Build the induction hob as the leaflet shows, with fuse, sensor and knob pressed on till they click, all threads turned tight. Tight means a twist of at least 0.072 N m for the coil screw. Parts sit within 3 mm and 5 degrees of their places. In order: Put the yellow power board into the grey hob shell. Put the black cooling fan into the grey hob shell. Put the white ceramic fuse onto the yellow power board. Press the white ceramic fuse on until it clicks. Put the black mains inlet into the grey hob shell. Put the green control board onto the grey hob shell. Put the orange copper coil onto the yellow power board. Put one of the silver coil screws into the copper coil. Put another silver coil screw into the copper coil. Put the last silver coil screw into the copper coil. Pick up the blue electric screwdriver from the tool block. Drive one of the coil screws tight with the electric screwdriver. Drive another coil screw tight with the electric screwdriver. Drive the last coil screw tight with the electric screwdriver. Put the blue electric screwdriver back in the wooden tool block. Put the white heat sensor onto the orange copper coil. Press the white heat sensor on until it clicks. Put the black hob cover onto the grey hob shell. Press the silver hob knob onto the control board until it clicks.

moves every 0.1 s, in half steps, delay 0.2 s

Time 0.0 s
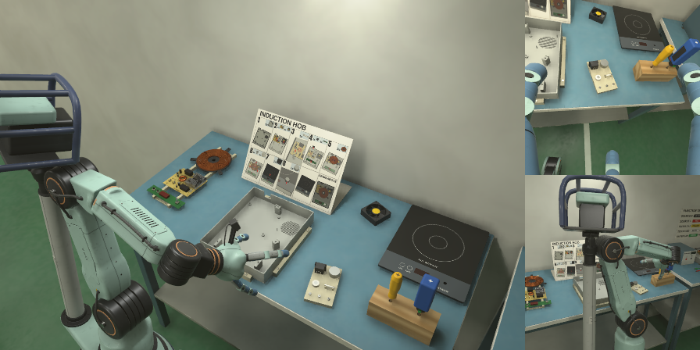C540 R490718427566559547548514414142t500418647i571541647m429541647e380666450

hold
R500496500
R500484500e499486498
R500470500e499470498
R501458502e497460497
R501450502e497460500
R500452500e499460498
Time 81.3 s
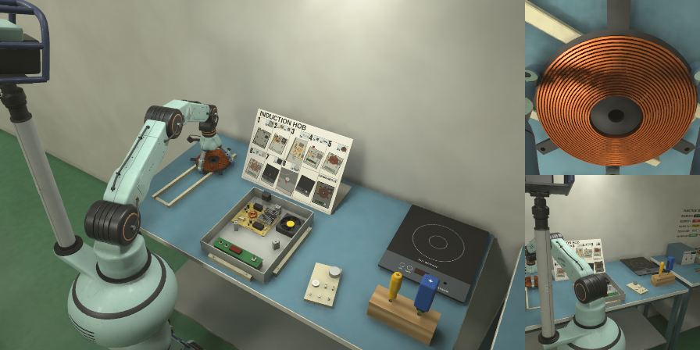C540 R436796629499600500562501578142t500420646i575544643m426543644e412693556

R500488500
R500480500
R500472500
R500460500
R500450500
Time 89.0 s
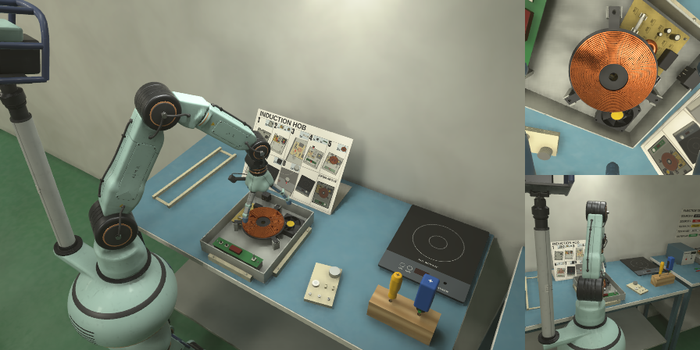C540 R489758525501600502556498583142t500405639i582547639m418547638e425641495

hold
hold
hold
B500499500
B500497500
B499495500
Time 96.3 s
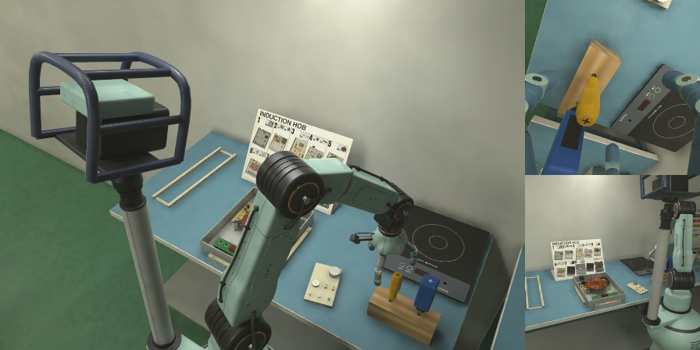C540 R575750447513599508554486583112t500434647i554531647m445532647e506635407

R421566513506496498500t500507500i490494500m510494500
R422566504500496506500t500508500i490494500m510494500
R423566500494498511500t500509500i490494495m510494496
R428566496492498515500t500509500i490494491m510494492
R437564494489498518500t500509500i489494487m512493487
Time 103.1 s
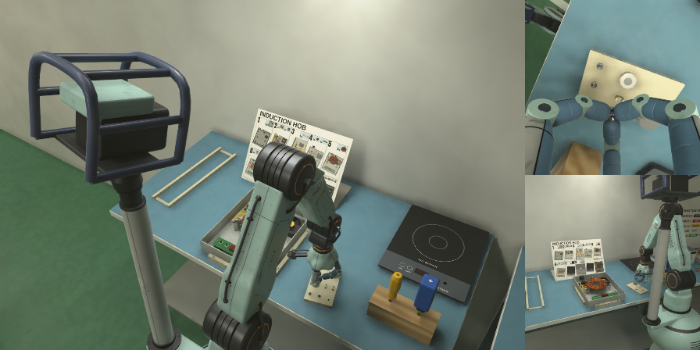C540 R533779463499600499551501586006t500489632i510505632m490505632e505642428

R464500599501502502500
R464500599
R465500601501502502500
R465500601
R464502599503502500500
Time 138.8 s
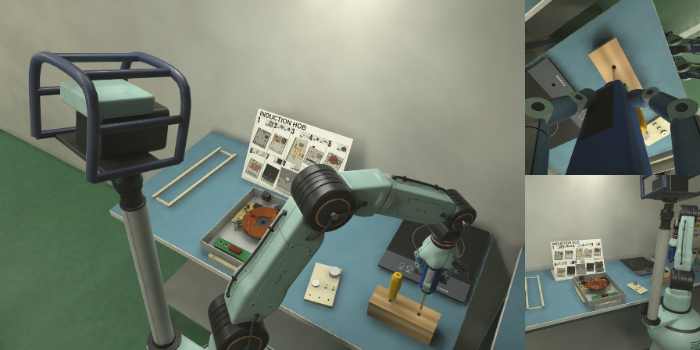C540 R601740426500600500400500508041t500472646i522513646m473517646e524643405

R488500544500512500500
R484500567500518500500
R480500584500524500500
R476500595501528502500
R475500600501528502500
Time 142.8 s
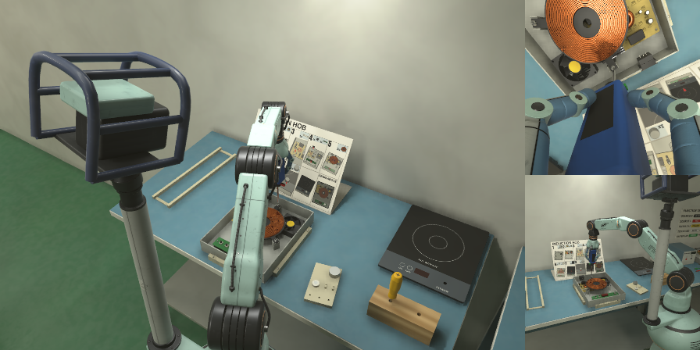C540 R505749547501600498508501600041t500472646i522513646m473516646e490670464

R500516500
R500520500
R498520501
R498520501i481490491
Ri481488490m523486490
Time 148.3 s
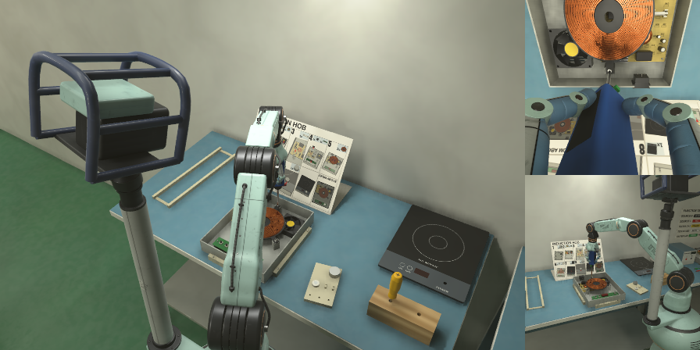C540 R503752548501600499457501590039t500472646i512513643m468516647e489670464

R499492498500500500500
R499488498500498500500t499519492i497496499
hold
R500492497
Rt499519492i497496498m525480488
hold
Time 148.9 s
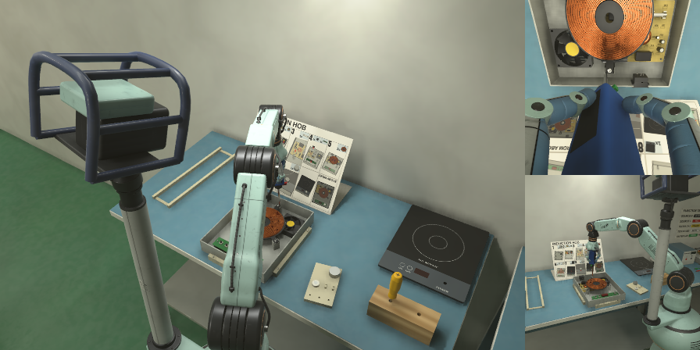C540 R503750547501600500456501590039t500472646i514512644m468516647e489669463

hold
R500496500t499519492i498496498m525479487
R499490498
R492482497500502500500
R473476487500510500500
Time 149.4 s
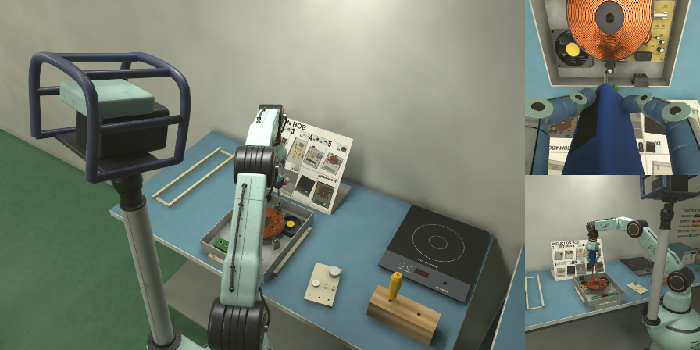C540 R503749547501600499456501590039t500472646i514512644m468516647e489669463

R452476478501520502500
R431480469504526502500
R419486461504532502500
R414492458501534502500
R414496461501534502500t499519492i498497499
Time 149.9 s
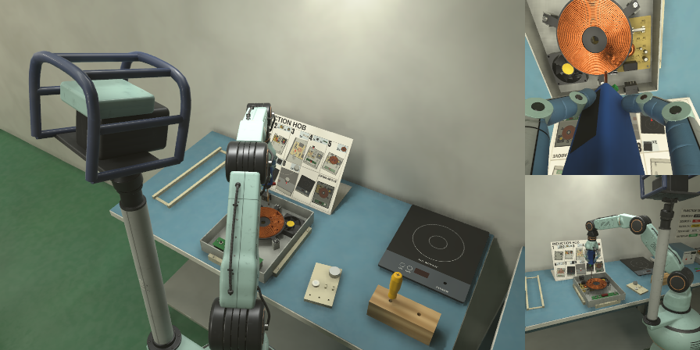C540 R491745542500600501471499596039t500472646i515511644m469516647e485662458

R419500464503530503500
R426502466503528503500
R437510470501526502500
R451514476501520502500
R473510487501510502500
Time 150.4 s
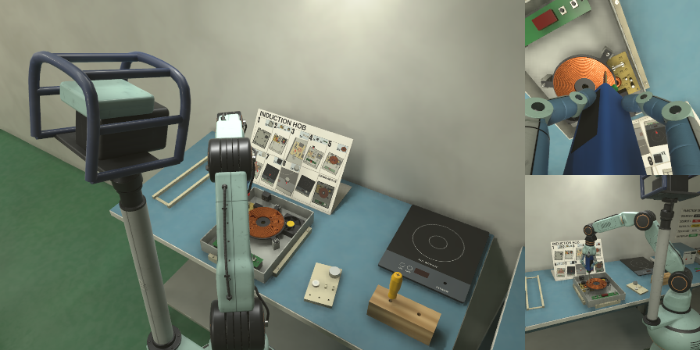C540 R467746532500600503503497600039t500472646i515511644m469516647e475652449

hold
R500498500500500500500
R500498500
hold
Rt499519492i499497499
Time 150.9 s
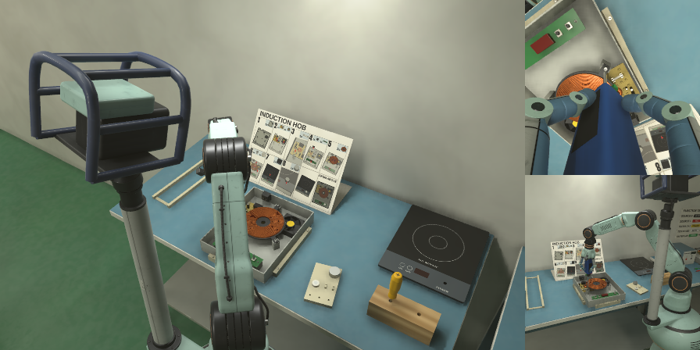C540 R464747530500600504508496600039t500472646i515511644m469516647e473651448

R502504499501500502500
R504512499
R503514500501500502500
R502514499
R499514498
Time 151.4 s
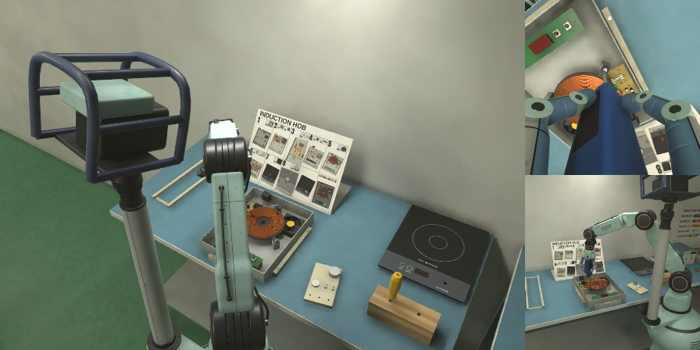C540 R464750530499600505508495600039t500472646i516510644m469516646e474651448

R500518500t499518492i498499499
R500518500t499518493m524478487
R500518500t499518493
hold
R501518502i486492492m525485490
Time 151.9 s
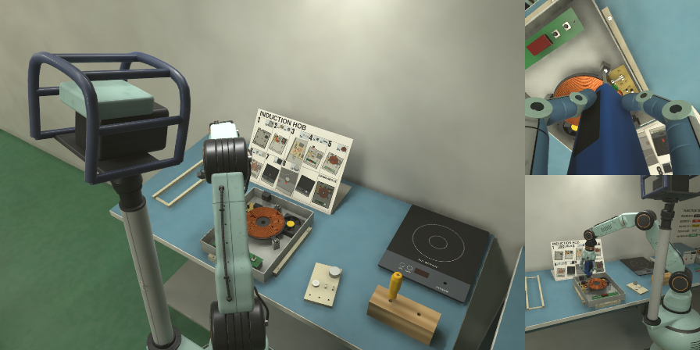C540 R464750530499600505508495600038t500472645i516510644m470518646e474651448

hold
hold
hold
R500516503
Rt500517494i487493493m520481490
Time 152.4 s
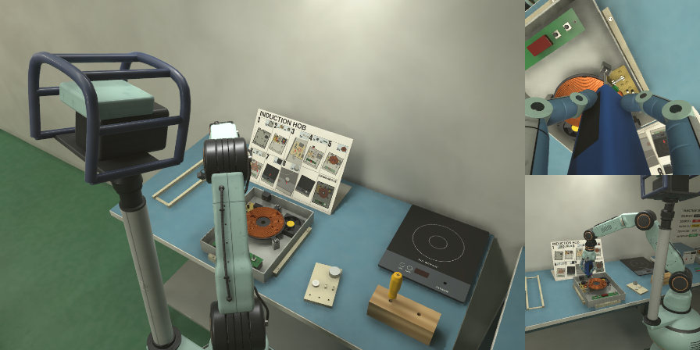C540 R464751529499600504508496600036t500473645i516509643m474520646e474651448

hold
R501516502
hold
hold
R504516502
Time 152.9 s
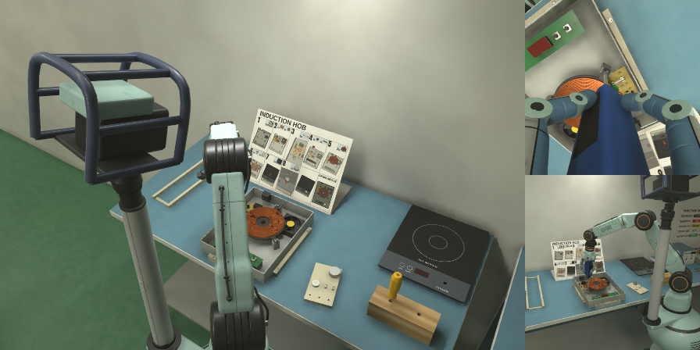C540 R463751530498600504508496600036t500473645i516509643m474520646e474652449

Rm519480490
hold
hold
hold
hold
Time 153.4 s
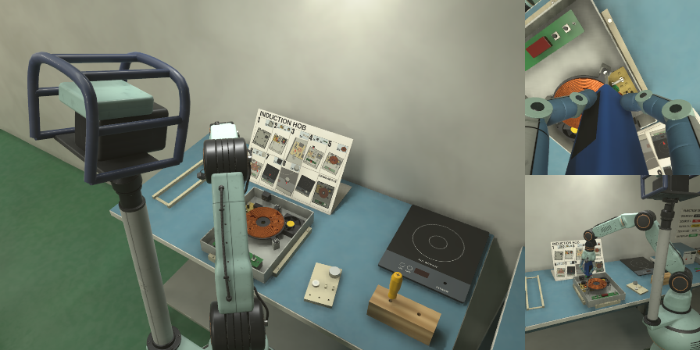C540 R464751530498600505508496600036t500473645i516509643m474520646e474652449

hold
Ri489492493m519479490
hold
hold
hold
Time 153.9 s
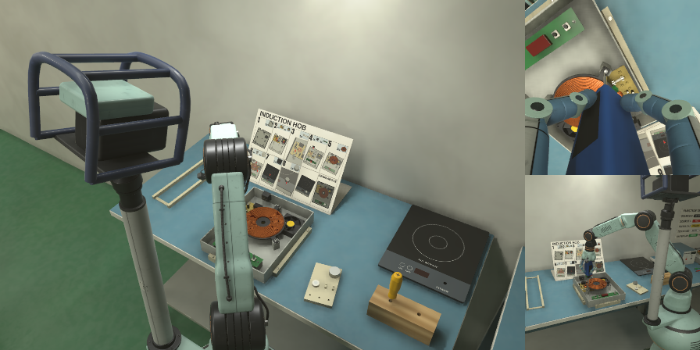C540 R464751530499600505508495600036t500473645i515509643m473519646e474652449

hold
hold
hold
hold
hold
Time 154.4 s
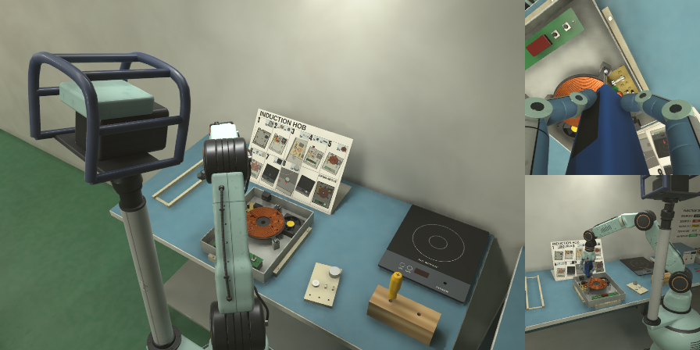C540 R464751530499600505508495600036t500473645i515509643m473519646e474652449

hold
hold
Ri489493494m519478490
hold
hold
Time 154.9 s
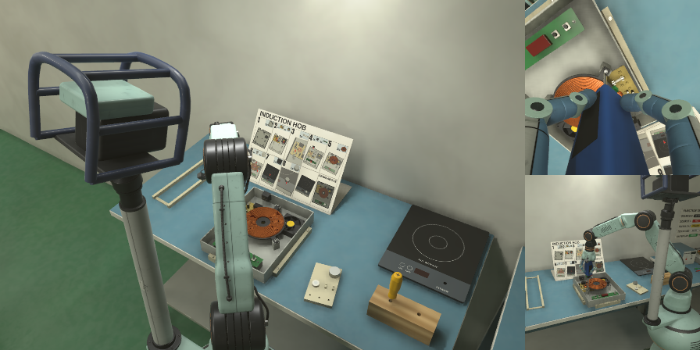C540 R464751530499600505508495600036t500473645i515509643m473519646e474652449

hold
hold
hold
Ri490492494
hold
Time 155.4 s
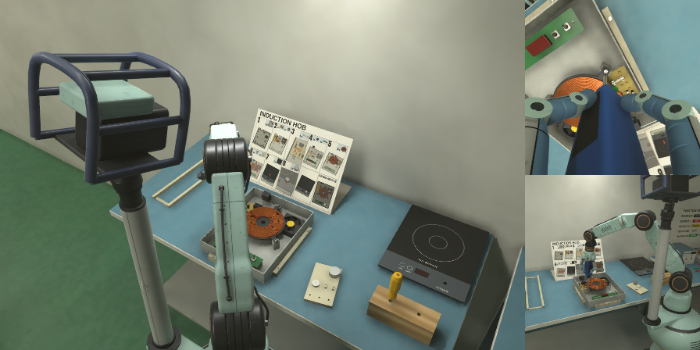C540 R464751530499600505508495600036t500473645i515509643m473519646e474652449

hold
hold
hold
hold
hold
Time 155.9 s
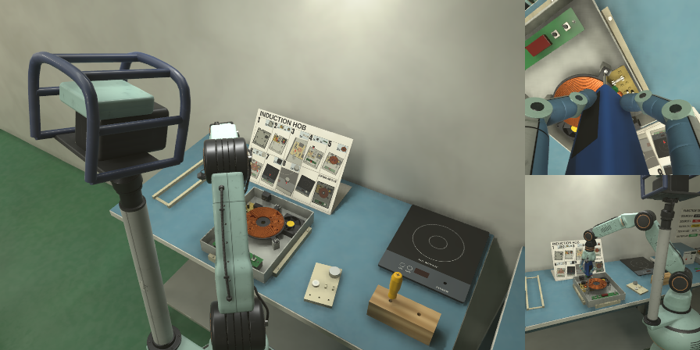C540 R464751530499600505508495600036t500473645i515508643m473519646e474652449

hold
hold
Rt500518493i491493495m518477489
hold
hold
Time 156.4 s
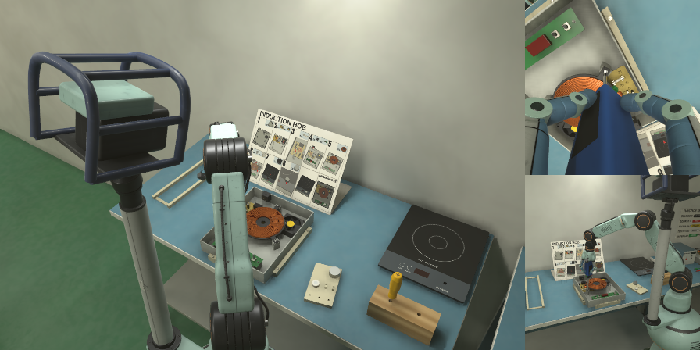C540 R464751530499600505508495600036t500473645i515508643m473519646e474652449

hold
hold
hold
R501502502
R501490502
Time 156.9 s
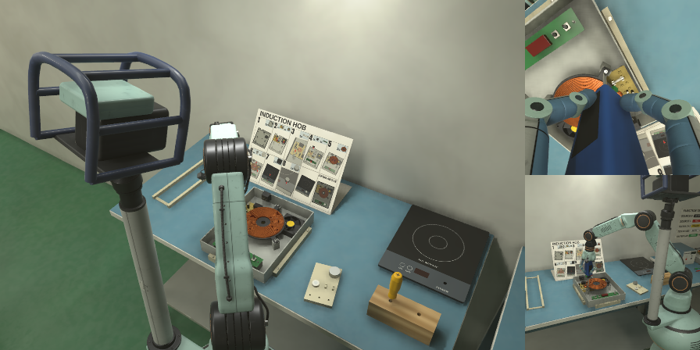C540 R464751530499600505508495600036t500472645i515508643m473518646e474652449

R501480502
R500474500i494493496
R499482498
hold
R500496500
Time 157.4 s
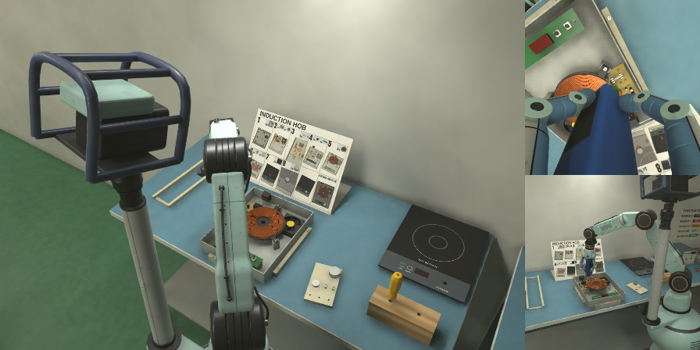C540 R464747530499600505508495600036t500471646i515507643m472516646e474650447

hold
hold
hold
R498508501492500499500
R497516503486500496500i495494497m520480489
R497520503489500496500
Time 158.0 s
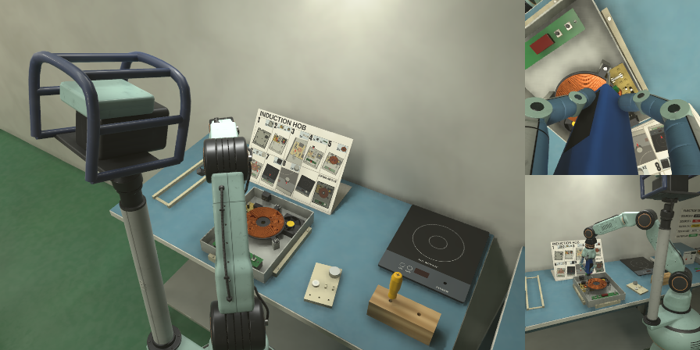C540 R464747530499600505508495600036t500471646i515507643m472516646e474650447

R498516501
R499514498
R500514497
R500514500
hold
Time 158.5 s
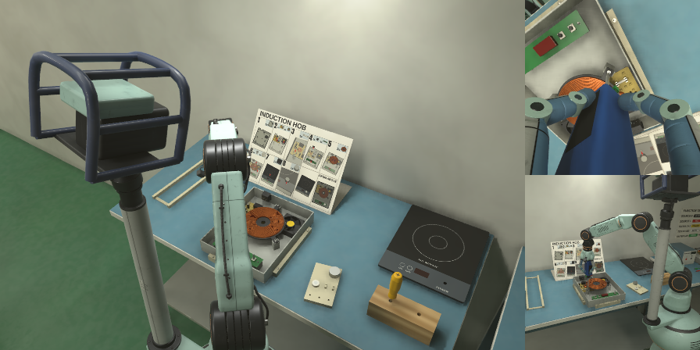C540 R464751530501600498508502600036t500471646i515506643m472516646e473654452

R500514500
hold
R500514500
hold
hold
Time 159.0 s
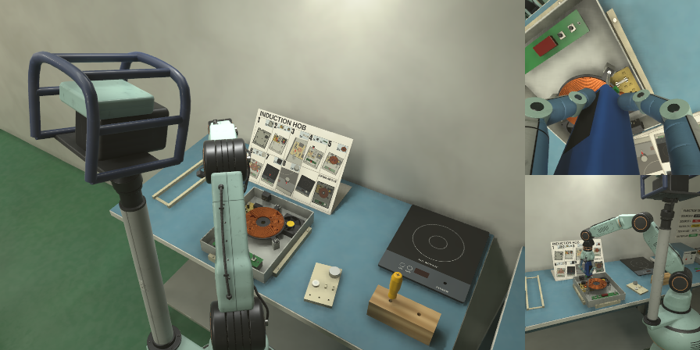C540 R464751530501600498508502600036t500471646i515506643m472516645e473655452

R500516500
Rt500520492i495495498
hold
hold
hold
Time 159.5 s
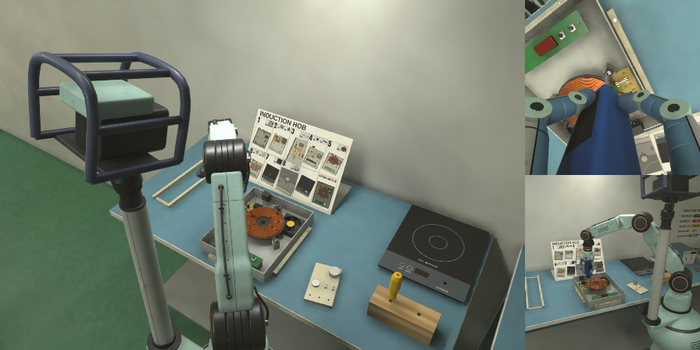C540 R464751530501600498508502600036t500471646i515506643m472517646e473655452

R500518500
hold
Rt500518493i488496493m524486490
hold
hold
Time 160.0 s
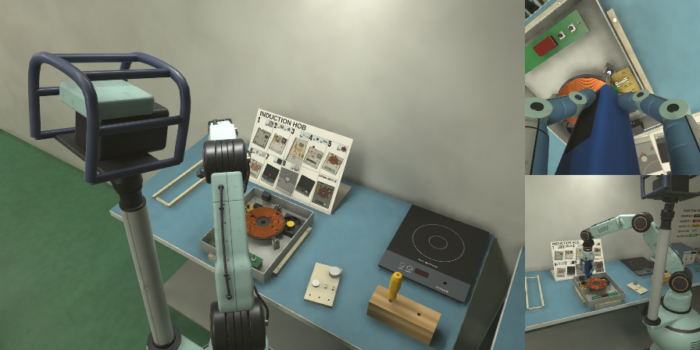C540 R464751530501600498508502600036t500472646i515506643m472517645e473655452

Ri489494493m521482490
hold
hold
hold
hold
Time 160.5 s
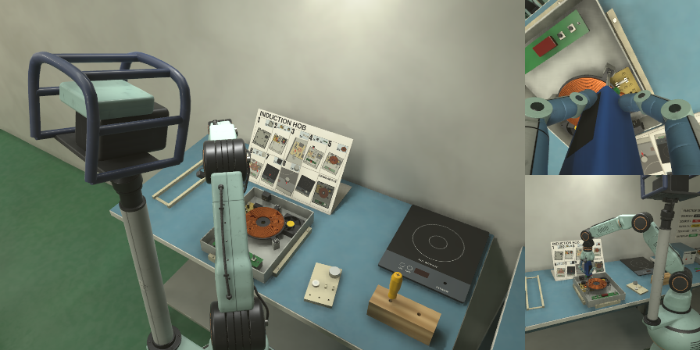C540 R464752530501600498508502600034t500473645i515507642m474520645e473655452

Ri489494494m520480490
hold
hold
hold
hold
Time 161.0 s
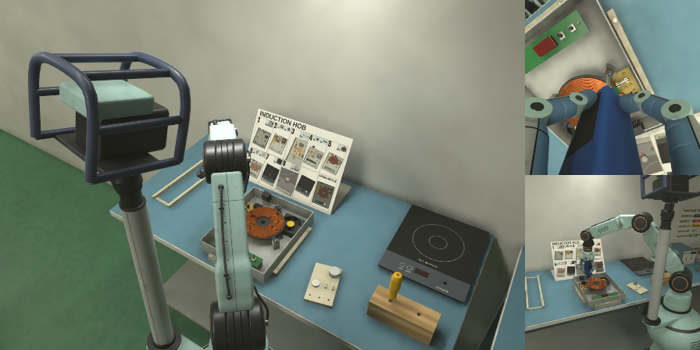C540 R464752530501600498508502600034t500473645i515507642m474519645e473655452

hold
hold
hold
Rm520479490
hold
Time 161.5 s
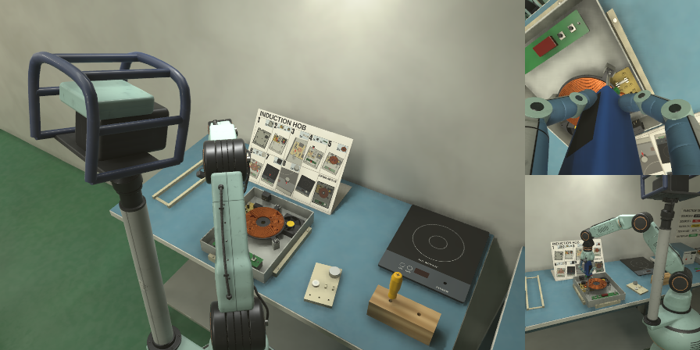C540 R464752530501600498508502600034t500473645i515507642m474519645e473655452

hold
hold
hold
hold
hold
